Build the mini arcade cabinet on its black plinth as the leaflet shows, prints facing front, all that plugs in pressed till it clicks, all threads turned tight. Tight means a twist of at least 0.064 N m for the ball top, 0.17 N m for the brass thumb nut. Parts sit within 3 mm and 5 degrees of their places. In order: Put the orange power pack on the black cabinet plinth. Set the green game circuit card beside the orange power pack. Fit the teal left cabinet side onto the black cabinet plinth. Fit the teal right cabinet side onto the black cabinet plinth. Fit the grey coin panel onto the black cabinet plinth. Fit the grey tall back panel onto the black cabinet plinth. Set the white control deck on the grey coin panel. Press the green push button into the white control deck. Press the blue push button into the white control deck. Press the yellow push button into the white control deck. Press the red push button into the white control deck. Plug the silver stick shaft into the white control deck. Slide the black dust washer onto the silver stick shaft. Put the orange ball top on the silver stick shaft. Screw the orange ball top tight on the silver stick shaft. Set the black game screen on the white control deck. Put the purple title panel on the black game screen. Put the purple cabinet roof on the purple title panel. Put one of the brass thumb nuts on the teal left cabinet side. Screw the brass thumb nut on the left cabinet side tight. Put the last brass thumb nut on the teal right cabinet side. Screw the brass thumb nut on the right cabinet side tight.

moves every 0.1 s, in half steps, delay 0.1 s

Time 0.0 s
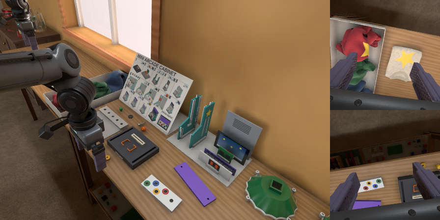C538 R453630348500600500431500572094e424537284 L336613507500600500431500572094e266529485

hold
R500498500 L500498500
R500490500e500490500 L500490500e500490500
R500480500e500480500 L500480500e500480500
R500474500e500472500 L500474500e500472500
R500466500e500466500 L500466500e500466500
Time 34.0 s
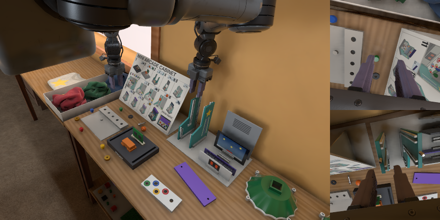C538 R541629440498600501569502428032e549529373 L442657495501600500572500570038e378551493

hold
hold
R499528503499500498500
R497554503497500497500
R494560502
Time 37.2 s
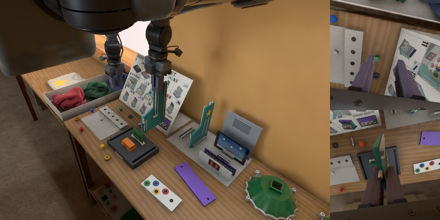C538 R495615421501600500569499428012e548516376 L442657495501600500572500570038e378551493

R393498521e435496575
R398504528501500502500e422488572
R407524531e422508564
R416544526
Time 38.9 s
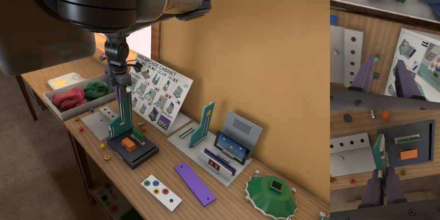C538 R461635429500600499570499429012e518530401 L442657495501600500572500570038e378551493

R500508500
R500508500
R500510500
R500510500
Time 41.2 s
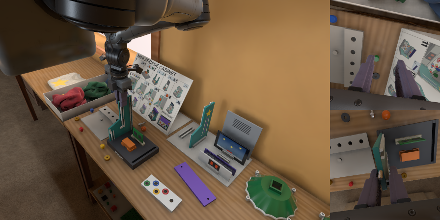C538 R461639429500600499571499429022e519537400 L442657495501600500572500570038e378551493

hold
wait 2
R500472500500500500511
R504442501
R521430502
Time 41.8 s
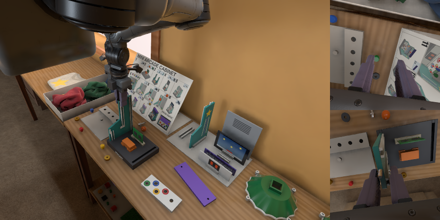C538 R461637429500600499571499429021e519535400 L442657495501600500572500570038e378551493

R544434499
R575458498
R597484497
R606498496500502500500
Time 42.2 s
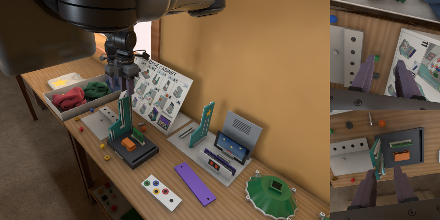C538 R471623429500600499571499429032e528526395 L442657495501600500572500570038e378551493

R608500498
R608502498e551480449
R608502498
R608502498
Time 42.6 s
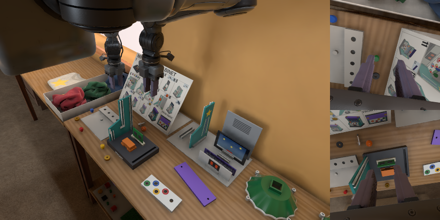C538 R495623428500600499570499428032e542522383 L442657495501600500572500570038e378551493

R608504498
R608502498502502499500
R608502498
R608502498
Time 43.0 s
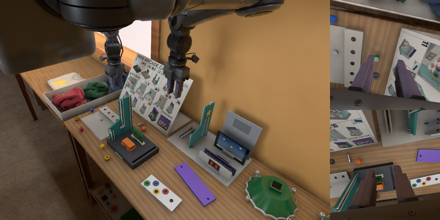C538 R519624428500600500570500428032e550520372 L442657495501600500572500570038e378551492

R604504499
R598508499
R588512500
R563520501
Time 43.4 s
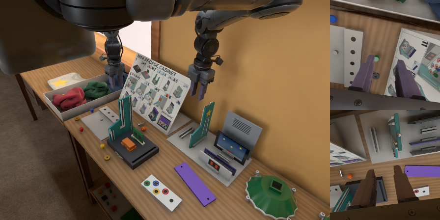C538 R542625428500600500569500428032e554519365 L442657495501600500572500570038e378551492

R538524501
R517516501
hold
R501500502
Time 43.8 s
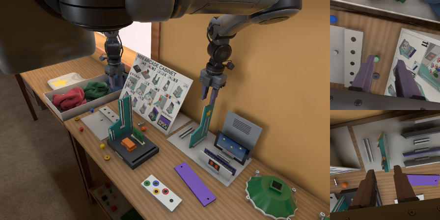C538 R552629428500600500569500428032e554521365 L442657495501600500572500570038e378551492

hold
R498506501e499498503
R498528501e494508508
R499550498
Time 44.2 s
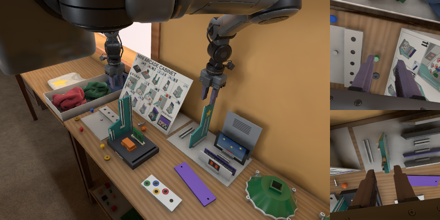C538 R552629428500600500569500428032e554521365 L442657495501600500572500570038e378551493

R500556500
R499552498
R500528500
R500508500
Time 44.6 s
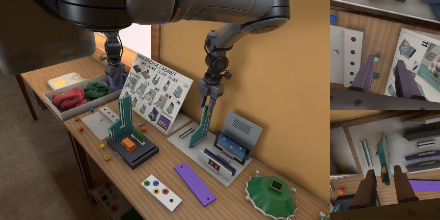C538 R552641428500600500569500428032e552528368 L442657495501600500572500570038e378551492

hold
hold
R500500500500500500468
hold
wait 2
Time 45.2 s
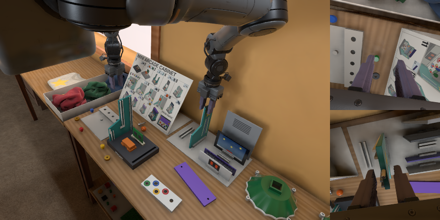C538 R552642428500600500569500428032e552528368 L442657495501600500572500570038e378551493

hold
hold
hold
hold
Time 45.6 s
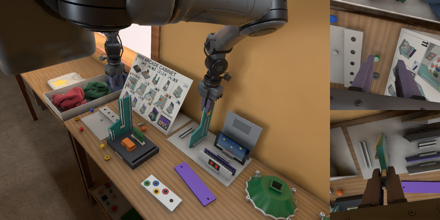C538 R552642428500600500569500428012e552528368 L442657495501600500572500570038e378551493

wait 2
R500476500
R495454497
R471450488
R439458473
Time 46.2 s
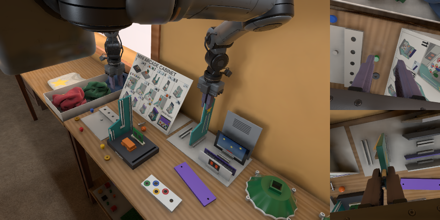C538 R551635427500600500569500428012e553525366 L442657495501600500572500570038e378551493

R415470462
R405484456
R400492456e503496495
R398494456
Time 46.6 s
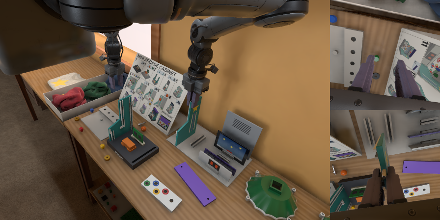C538 R532630418500600500569500428012e556522361 L442657495501600499572500570038e378551493

R398492456
R398494456
R398496456
R401498458e480518536
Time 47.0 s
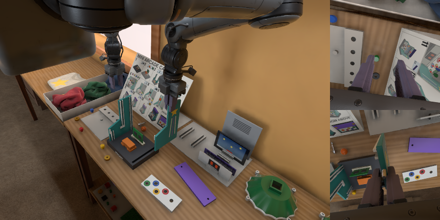C538 R509628409500600500569500428012e555523363 L442657495501600500572500570038e378551493

R408504462e474518544
R423514467
R452524479
R481530491500498500500
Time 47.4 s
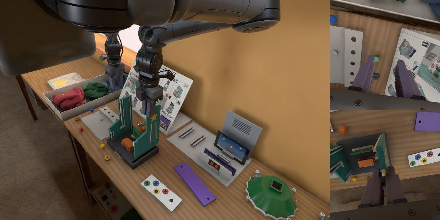C538 R490630401500600500569500428012e550528372 L442657495501600500572500570038e378551493

R497520497
hold
hold
hold
R500500500
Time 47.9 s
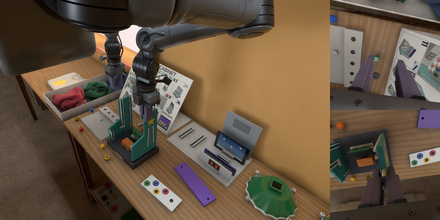C538 R489634400500600500570500428012e548531373 L442657495501600500572500570038e378551493

R500502500
R500504500
R500508500
R500510500
R500510500
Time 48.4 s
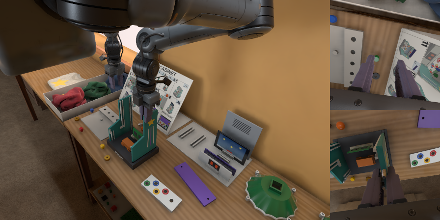C538 R489635400500600500570500428012e548532373 L442657495501600500572500570038e378551493

R500510500
R500510500
R500508500
R500508500
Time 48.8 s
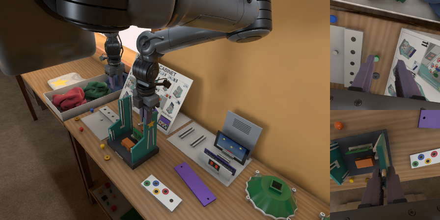C538 R489638400500600500570500429012e548534373 L442657495501600500572500570038e378551493

R500510500
R500510500
R500512500
R500516500500502500500
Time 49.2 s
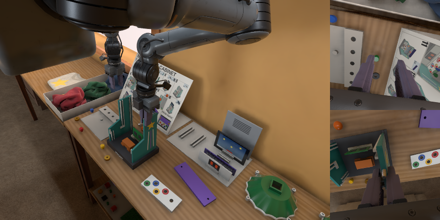C538 R489639400500600500570500429012e548535373 L442657495501600500572500570038e378551493

R499522498
R497524499
R498526501
R498500501500500500500
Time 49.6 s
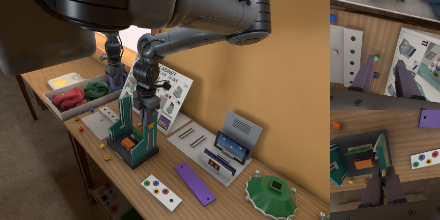C538 R489639400500600500570500428012e548535372 L443657495501600500572500570038e378551493

hold
R498500501
hold
hold
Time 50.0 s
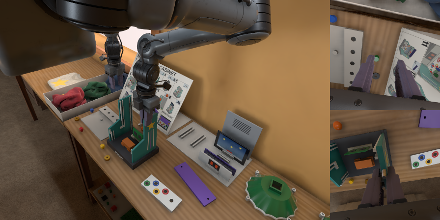C538 R489639400500600500570500428012e548535372 L442657495501600500572500570038e378551493

hold
R498500501500500500510
R498500501500500500509
hold
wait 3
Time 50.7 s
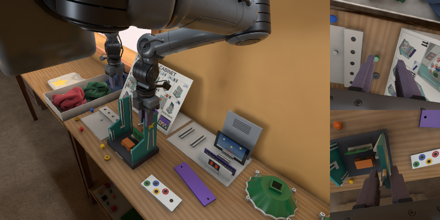C538 R489639400500600500570500428022e548535372 L442657495501600500572500570038e378551493

hold
hold
R500470500
R504440499
R520426498499490498500
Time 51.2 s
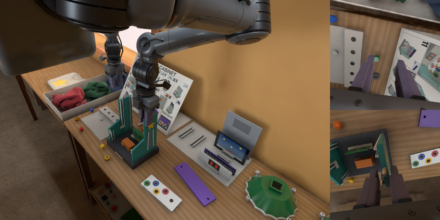C538 R488636400500600500570500428021e548534372 L442657495501600500572500570038e378551493

R539432496500480500500
R567478492500466500500
R589530489500452500500e530488436
R593560490500442500500
